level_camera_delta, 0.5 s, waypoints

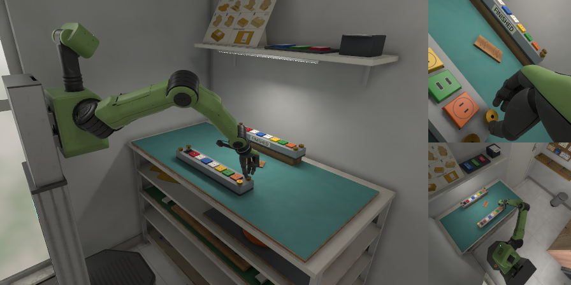R 152 573 1003, 9 99 -9, 54 2 84, 23, tips 15 28 124, 23 66 125, 6 66 125, -10 41 65. Base. Camera 1483, 1 40 92, 100 -1 0

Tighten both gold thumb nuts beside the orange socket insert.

R499515500500509499505t500497500i500503500m500502500r500500500 B500500500
